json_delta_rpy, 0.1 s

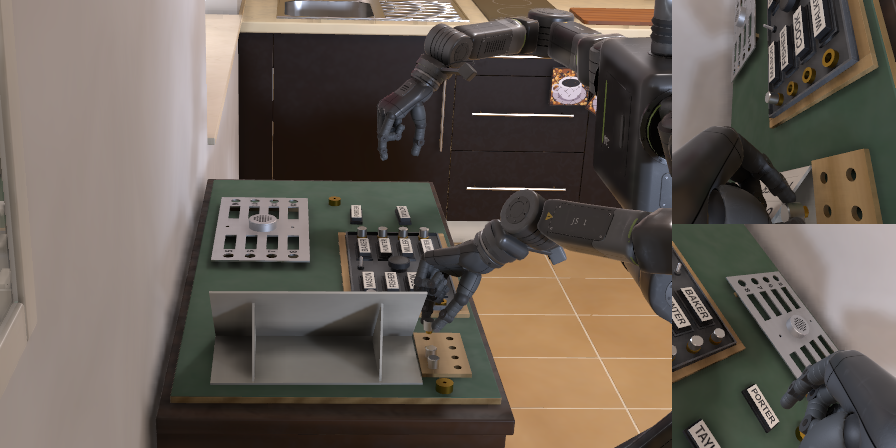R 406 -296 145, 1 0 -100, 90 43 1, 35, tips 15 12 125, 15 81 126, 6 44 74, -10 40 66, -21 39 59. L 401 266 64, 42 27 -87, -54 84 0, 4, tips 15 -33 125, 16 -59 126, 6 -44 70, -10 -40 61, -21 -40 55. Base. Camera 607 1761 804, -4 -93 -37, -100 3 3

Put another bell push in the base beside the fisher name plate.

{"right": {"position": {"x": -0.5, "y": 0.3, "z": 0.3}}, "left": {"position": {"x": 6.1, "y": -21.8, "z": 14.5}, "rotation": {"roll": 0.0, "pitch": 0.0, "yaw": 0.2}, "grip": 0.00, "middle": {"middle_x": 0.0, "middle_y": 0.0, "middle_z": -1.1}, "ring": {"ring_x": 0.0, "ring_y": 0.0, "ring_z": -1.1}, "little": {"little_x": -0.4, "little_y": 0.1, "little_z": -1.6}}}
